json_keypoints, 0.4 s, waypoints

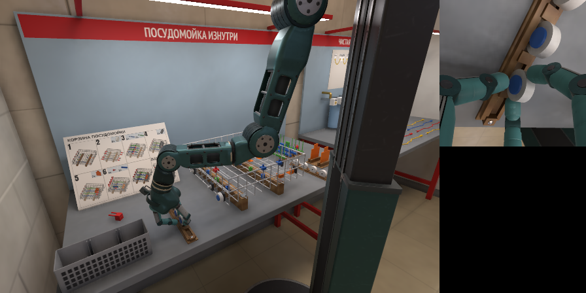R 412 109 36, -15 -34 -93, -68 -65 34, 27, tips 0 -13 148, 22 13 152, -22 13 152. Base. Camera 105 633 505, 26 -90 -34, -96 -27 -4
{"arm": {"points": [429.3, 149.5, 148.0, 427.7, 123.9, 28.5, 395.8, 93.8, 44.4], "thumb": [0.0, -13.5, 147.5], "index": [22.3, 12.9, 152.1], "middle": [-22.3, 12.9, 152.0]}, "base": [0.0, 0.0, 0.000]}

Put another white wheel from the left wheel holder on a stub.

{"arm": {"points": [429.2, 149.6, 170.4, 422.7, 119.3, 53.4, 400.9, 98.7, 64.3], "thumb": [0.0, -13.0, 147.1], "index": [5.5, 3.6, 144.5], "middle": [-6.0, 2.9, 144.6]}, "base": [-0.1, 0.0, 0.000]}
